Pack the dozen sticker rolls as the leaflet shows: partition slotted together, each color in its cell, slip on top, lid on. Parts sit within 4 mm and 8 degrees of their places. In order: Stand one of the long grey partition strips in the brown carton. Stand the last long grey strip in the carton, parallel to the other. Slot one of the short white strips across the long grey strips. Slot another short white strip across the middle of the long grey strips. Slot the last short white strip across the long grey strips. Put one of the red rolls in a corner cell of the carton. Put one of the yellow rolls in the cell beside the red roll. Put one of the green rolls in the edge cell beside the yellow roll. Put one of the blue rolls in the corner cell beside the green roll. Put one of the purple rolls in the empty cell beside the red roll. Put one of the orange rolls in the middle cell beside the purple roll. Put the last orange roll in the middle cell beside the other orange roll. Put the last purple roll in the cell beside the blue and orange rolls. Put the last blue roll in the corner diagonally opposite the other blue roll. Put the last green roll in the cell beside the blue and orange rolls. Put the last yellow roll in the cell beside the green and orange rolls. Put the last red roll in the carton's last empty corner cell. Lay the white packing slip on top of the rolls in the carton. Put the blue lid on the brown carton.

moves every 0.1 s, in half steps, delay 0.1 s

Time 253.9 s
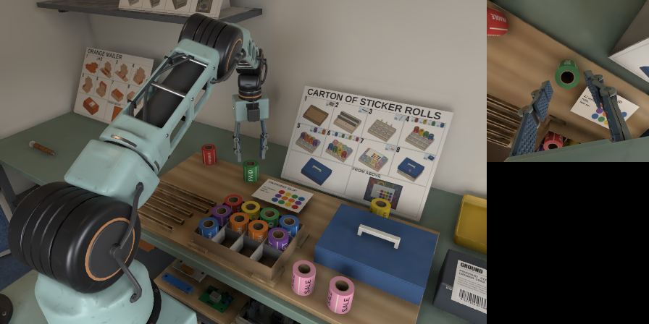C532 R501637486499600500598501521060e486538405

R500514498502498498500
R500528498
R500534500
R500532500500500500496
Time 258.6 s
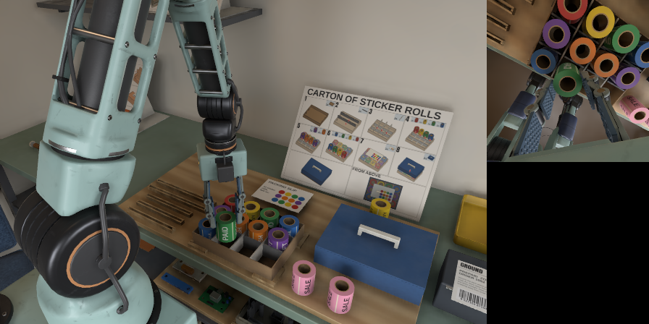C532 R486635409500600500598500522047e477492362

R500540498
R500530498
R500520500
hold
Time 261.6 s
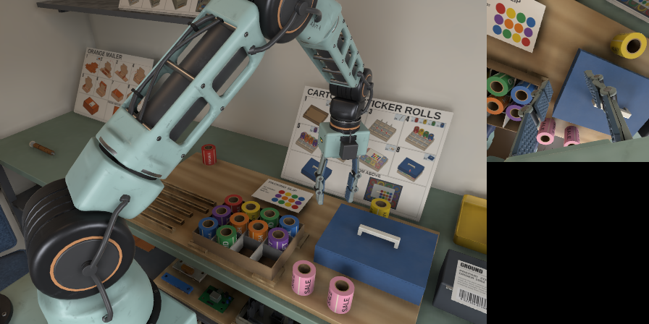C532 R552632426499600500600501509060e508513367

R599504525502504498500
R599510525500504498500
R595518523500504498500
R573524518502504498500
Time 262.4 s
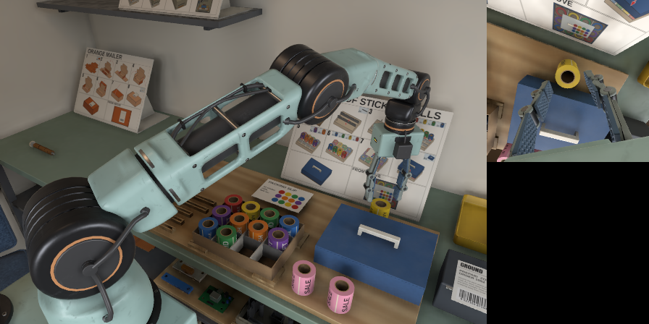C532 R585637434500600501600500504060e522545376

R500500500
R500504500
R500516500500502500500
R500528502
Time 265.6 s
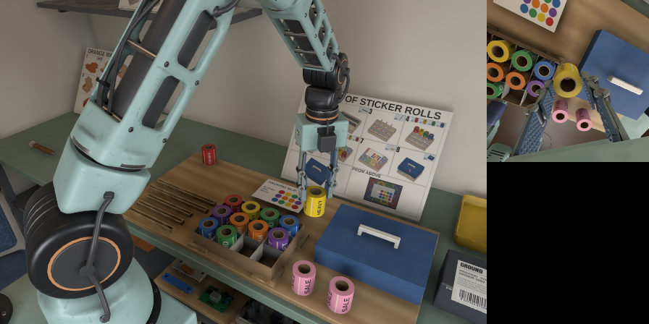C532 R535622416502600501599498514047e497499358

R396500463500494504500
R398500463500496504500
R398502463498496502500
R400508465498494502500
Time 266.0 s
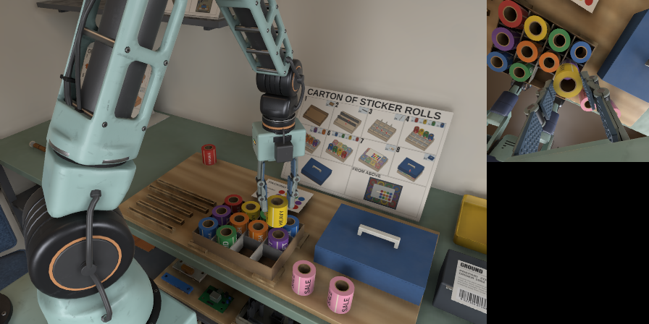C532 R513622407501600501598499518047e484491353

R425522474
R453532482500496502500
R478530493
R494518498
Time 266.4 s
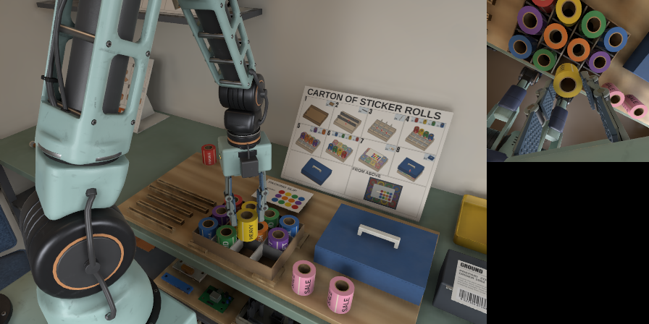C532 R498627402501600501598499521047e477488351

hold
R500502500
hold
hold
R502516500
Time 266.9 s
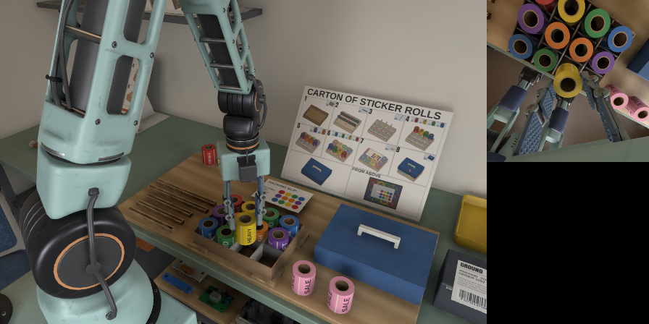C532 R498629402500600501598500521047e478488353

R502534498
R500544498
R500546500
R500544500
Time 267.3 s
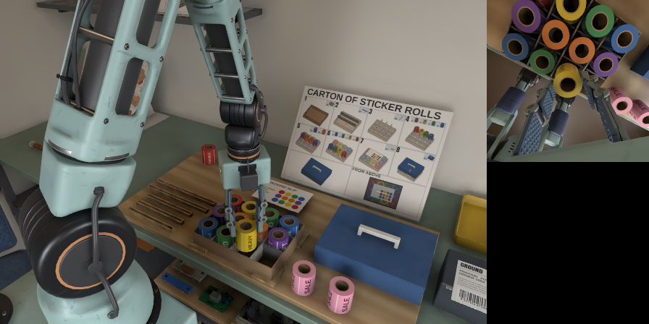C532 R498635402500600500598500521047e482491357

R500540500
R500530500
R500520498
hold
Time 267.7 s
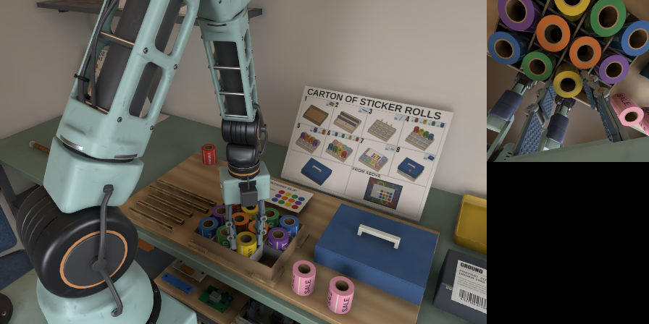C532 R498644402500600500598500521047e486495363

R500502500
hold
hold
R500502500500500500510
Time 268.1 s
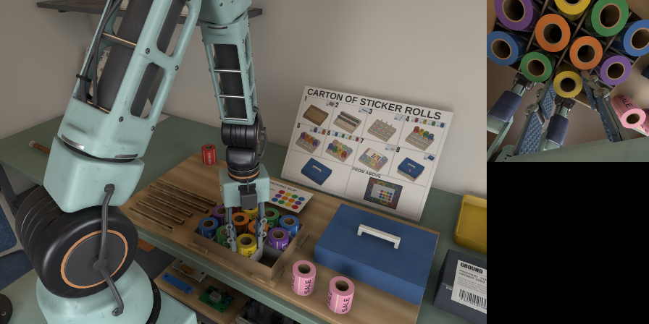C532 R498645401500600500598500521047e486496364

hold
hold
hold
hold
hold
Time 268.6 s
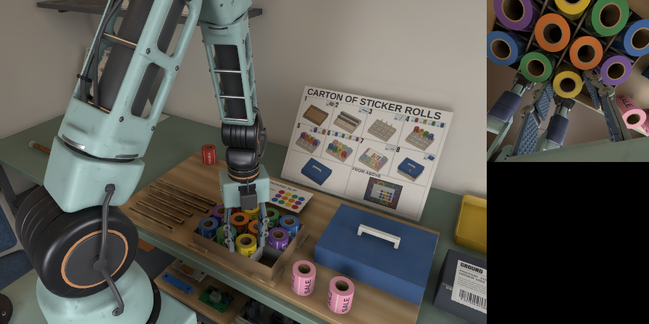C532 R498645401500600500598500521057e486496364

R500478500
R498456504
R493444522502500500500
R487444549504500502500
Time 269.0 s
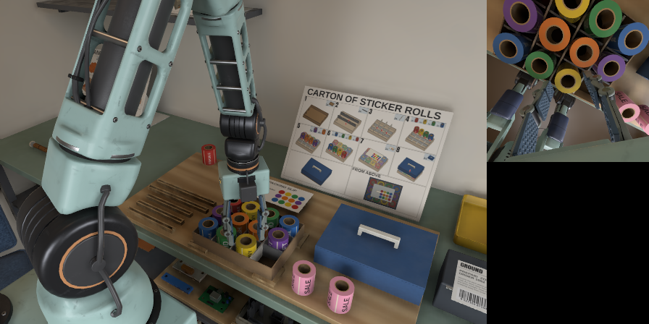C532 R497639402500600501598499521057e484494361

R480462575
R475486593502500502500
R471500602
R471500602504500502500
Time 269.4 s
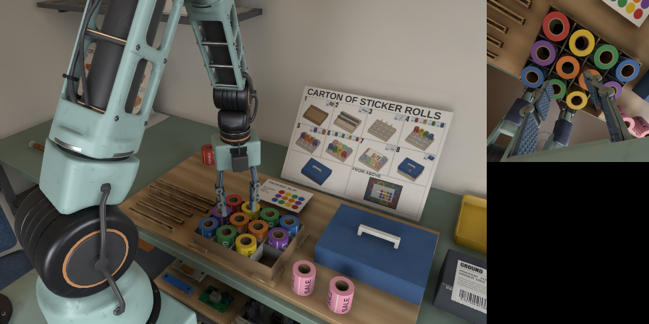C532 R493632420499600503598500521057e481493362

R471500602506500500500
R473500602506500500503
R473500602
R473500602504500502500
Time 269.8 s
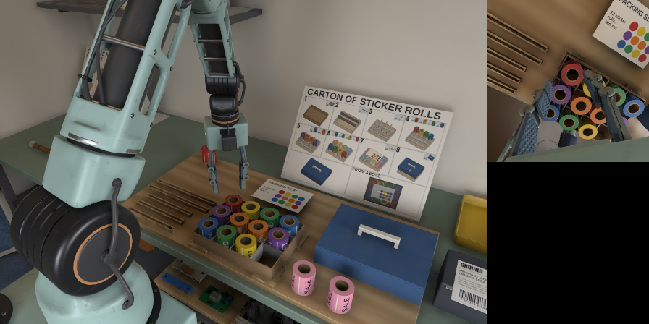C532 R486632442499600505598500521060e481499374

R471500602506500502500
R471500602
R473500600506498500500e495546550
R473500602e495550550
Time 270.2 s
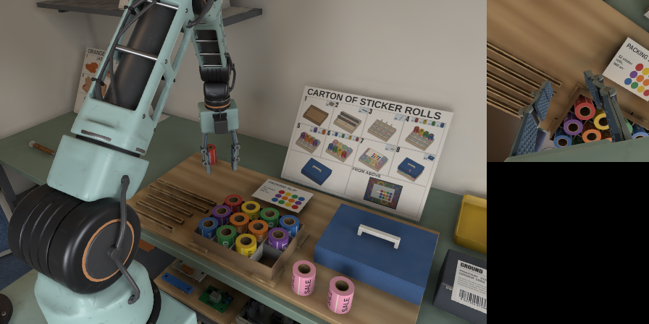C532 R480632464498600507598500521060e480509387

R473500602506500500500
R471500602
R471502602506500500500
R471504602506500502500
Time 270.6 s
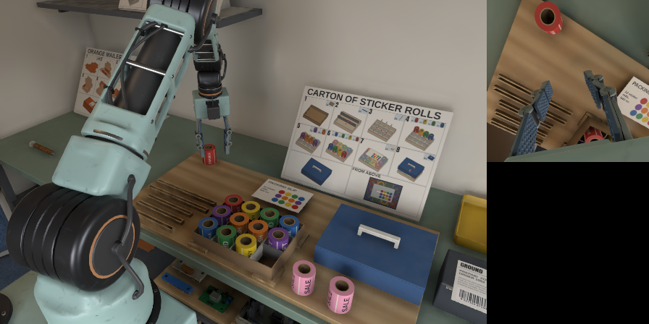C532 R474631487498600510598500522060e477521399

R473510600506500502500
R475518595506500500500
R480524573
R487524551506500500500
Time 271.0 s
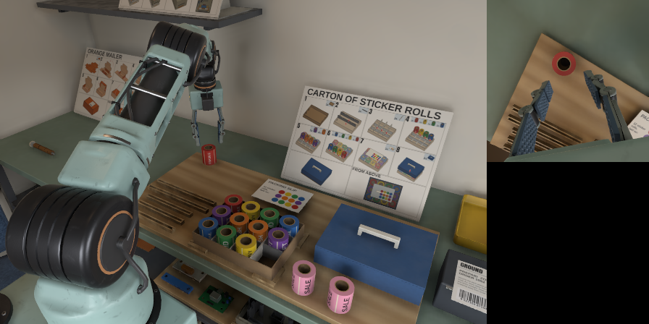C532 R468634507497599512598501522060e470542412

R495512526
R499502510
hold
hold
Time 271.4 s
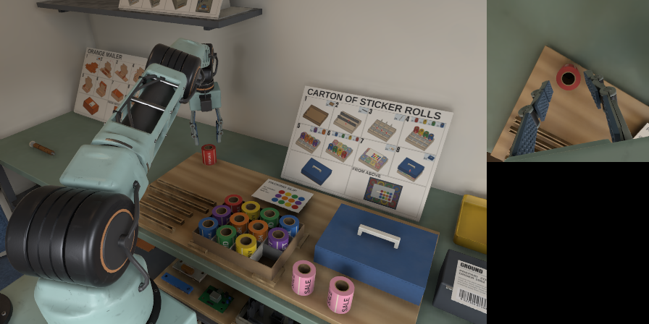C532 R466637512497599514598500522060e466552416

R502516500
R504530498498500500500
R502538498
R500534500500500502496
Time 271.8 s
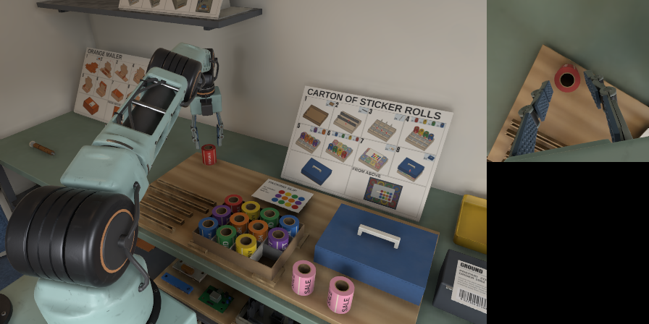C532 R467641512497599513598500522060e466554416

R500522500
R500510502
hold
hold
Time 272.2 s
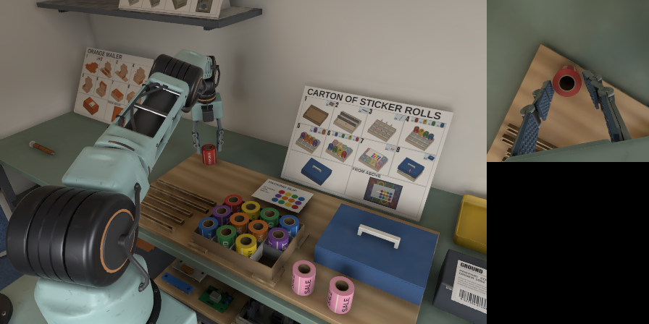C532 R467645512496599514598501522056e467557416

R502500500500500498479
hold
hold
hold
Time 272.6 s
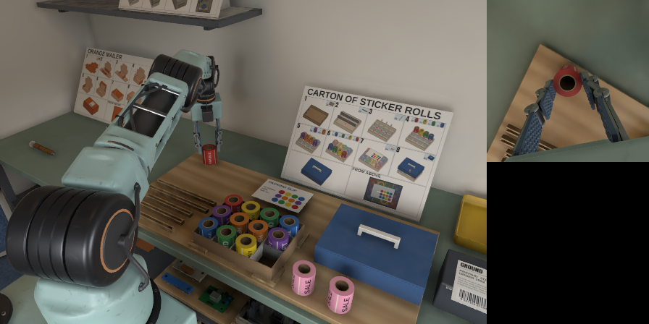C532 R467645512497599514598500522047e466558417

hold
hold
R498478500
R500450498
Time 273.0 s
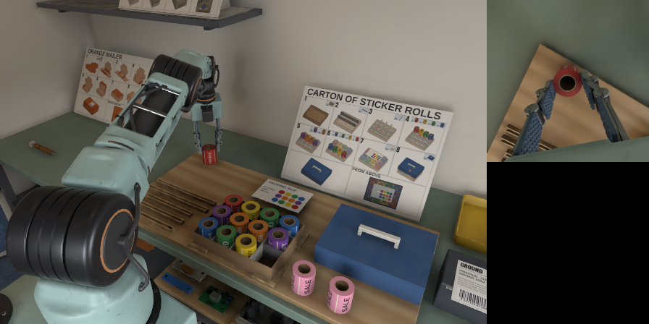C532 R467645512497599513598500522047e466558417

R502420496
R505406488
R514418463
R523442437
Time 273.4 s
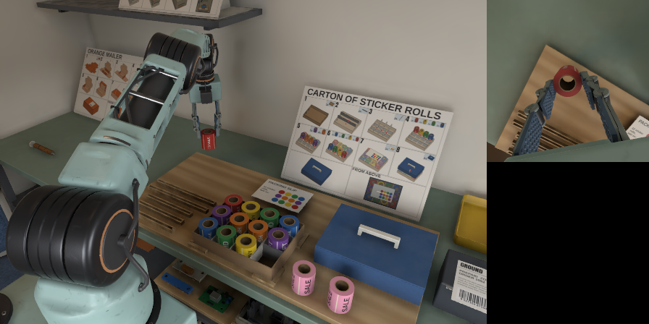C532 R467627510497599514598500522047e467547414

R530466416
R533484402
R534498394
R536500394
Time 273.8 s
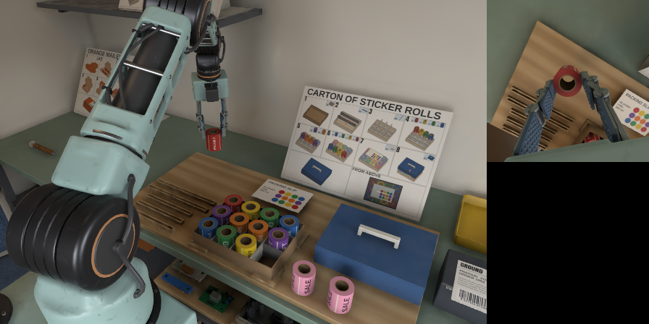C532 R474621491497599515598500521046e475522401

R536500394
R536500394e526446433
R537500396
R537500396
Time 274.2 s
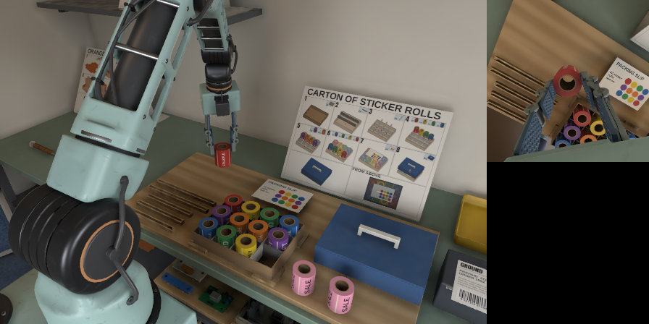C532 R483621468497599515598499521046e480507385

R535500396
R537500396
R539498396
R537498398
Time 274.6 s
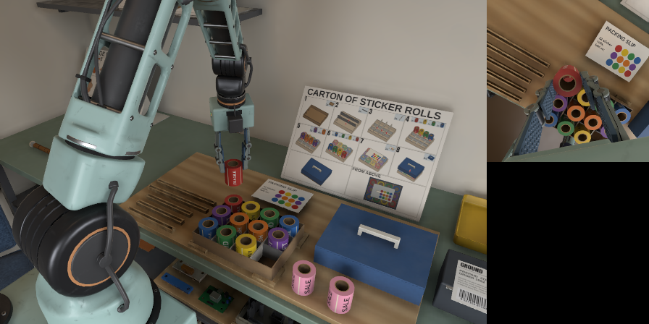C532 R491621445497599515598499522046e482497370

R537498398
R537500396
R536500394
R536500394
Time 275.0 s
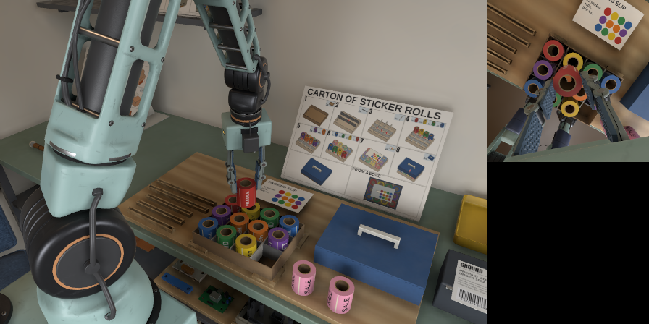C532 R499621422497599514598499522046e481491355

R537502396
R537506398
R530518414
R521530441
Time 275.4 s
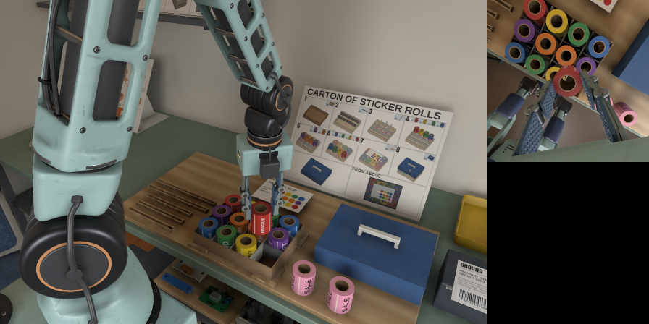C532 R507622400497599514598500521046e479486343

R510530469
R505520490
R502510496
R500504500
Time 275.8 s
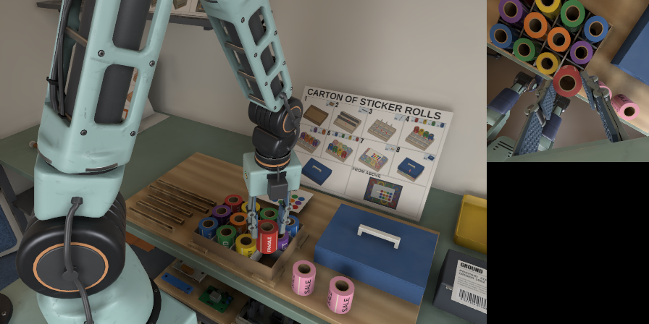C532 R510628394497599514598500522046e482487341

hold
hold
R500516500
R500534500
R500546500
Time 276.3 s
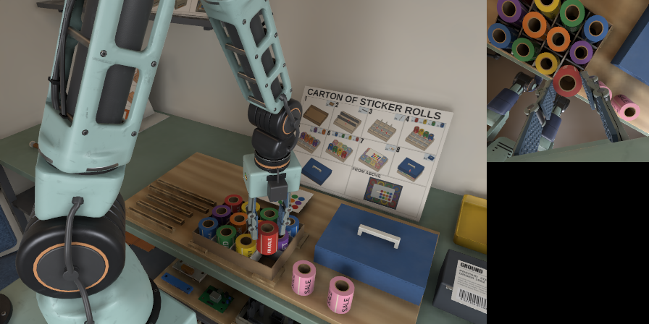C532 R510629394497599514598500522046e484488342

R498546500
R498544500
R500540500
R500532498
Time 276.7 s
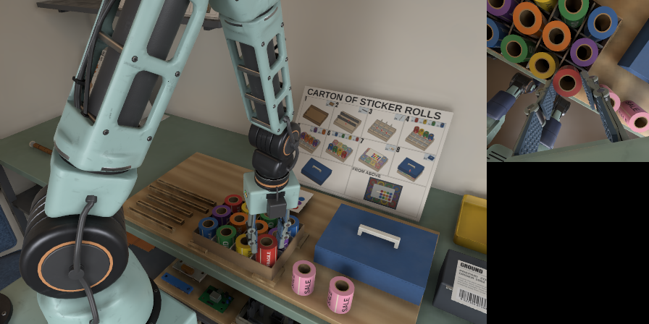C532 R509638394497599514598500522046e492493348

R500522498
hold
R500502500
hold
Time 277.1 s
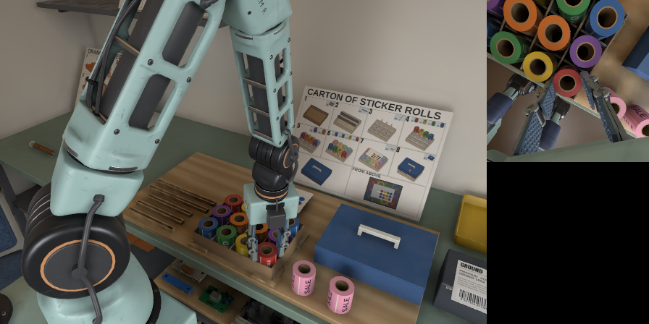C532 R509644393497599514598500521046e495496351

hold
R500502502500500500510
hold
hold
hold
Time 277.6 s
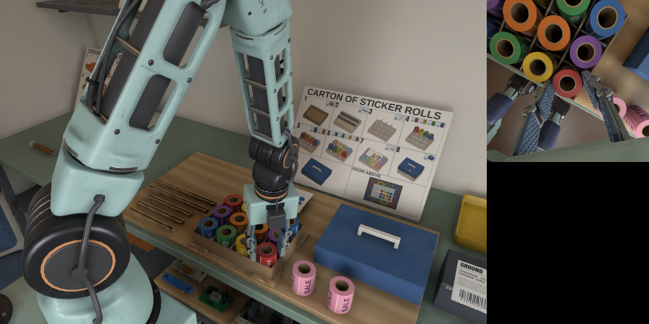C532 R509645394497599514598500521057e495496351

hold
hold
R500478500
R500458502500496500510
R503456514498486500500
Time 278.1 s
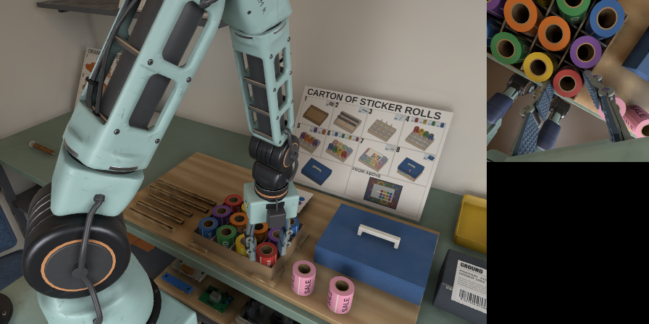C532 R510643394497599514598500521057e494495350

R508464534496478498514
R515478563496476498500
R521490589496478498510
R523498601496476498500
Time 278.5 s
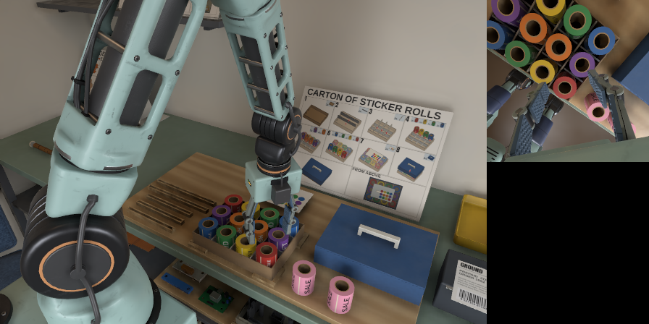C532 R511635401497599511594499535073e491493349

R523500603498474496512
R523498603498472496500
R523498601498472496512
R523500603498472496500
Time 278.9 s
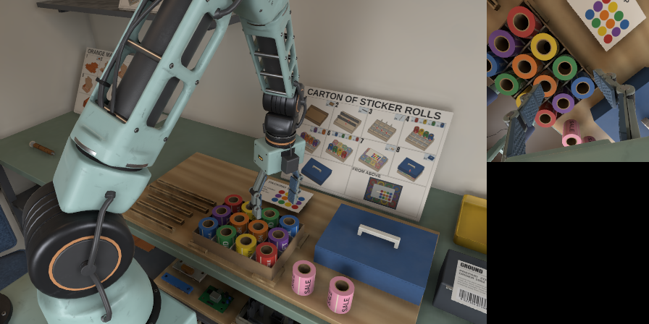C532 R516634424497600507585499553091e497501362

R523502603498474496511
R523504603498474496500
R521510599498474496508
R518528581498472494500
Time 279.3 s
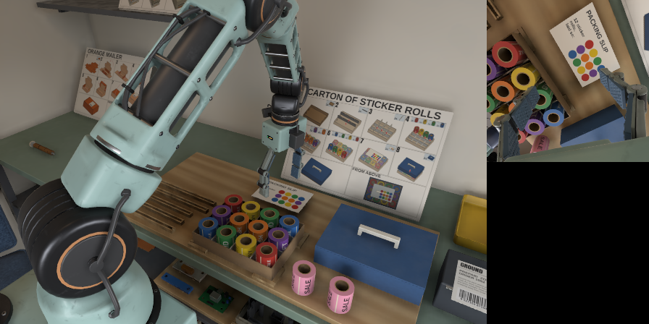C532 R521635446497600504572499569107e502513376

R513544555498470494500
R507548528498476496500
R503544510500486498500
R500530500502494498500
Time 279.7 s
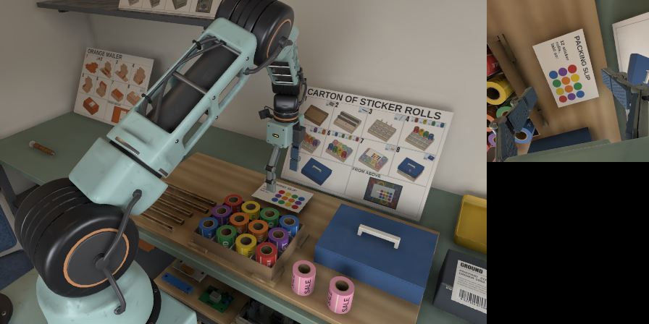C532 R524643459499600500557501582113e504527387

R500518498
hold
hold
hold
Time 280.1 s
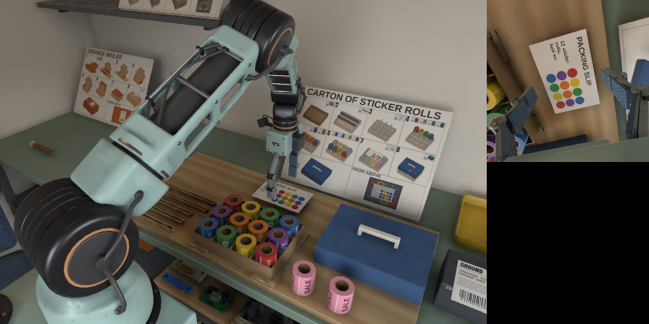C532 R524647459500600501554500584113e504529388

hold
R500514500498500500500
R500528502496500502500
R500534502
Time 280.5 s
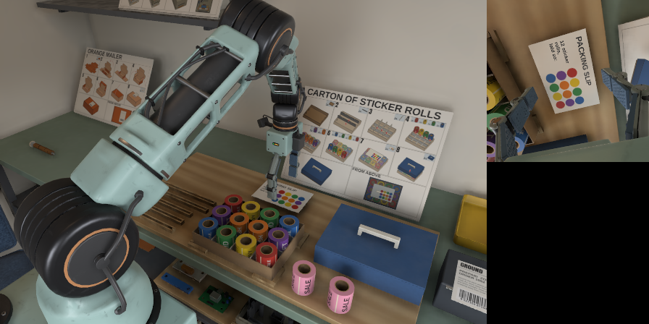C532 R524648459500600500554500584113e504530388

R500530500
R500520498
R500510500
hold
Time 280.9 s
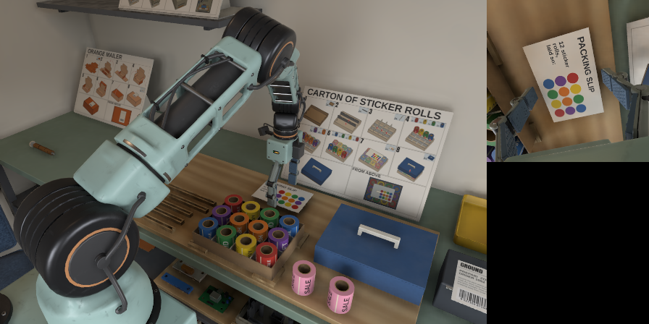C532 R524654459499600499554502584113e505535390

hold
R500500500500498500495
hold
hold
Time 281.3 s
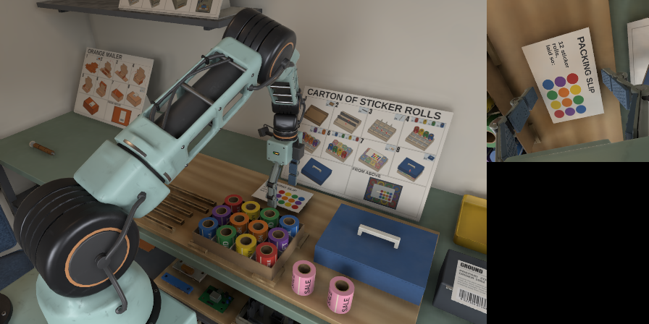C532 R524655459499600499554501584112e505535390

hold
R500500500500502500487
hold
hold
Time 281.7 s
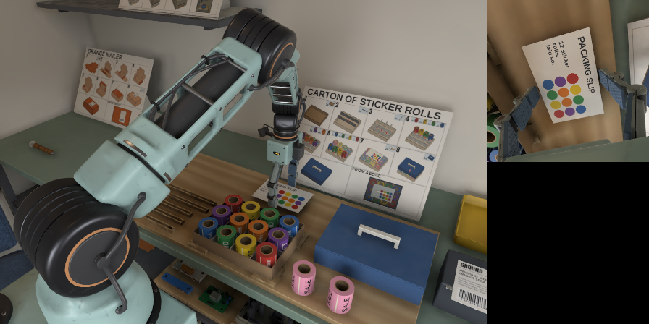C532 R524655459499600499554501584103e506535390

hold
hold
R500500500500498500494
hold
hold
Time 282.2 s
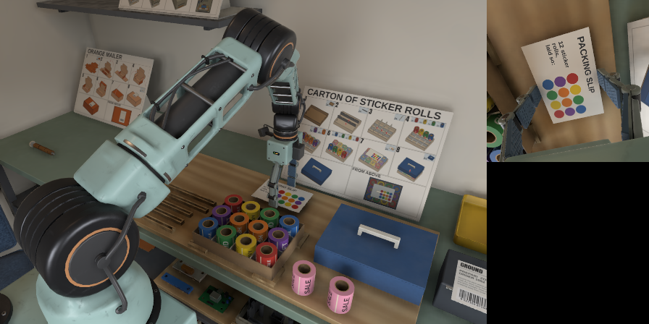C532 R524655459499600499554501584099e506535390

R500476500
R500450500
R500426500
R498416494500502500500
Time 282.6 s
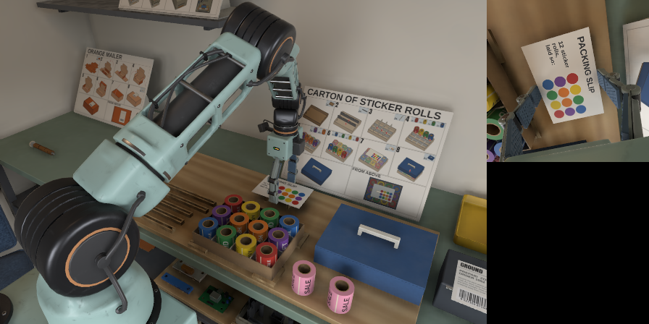C532 R524649459499600499554501584099e505532389

R485416475
R469426452500500500500
R456454426
R449480413e479434439
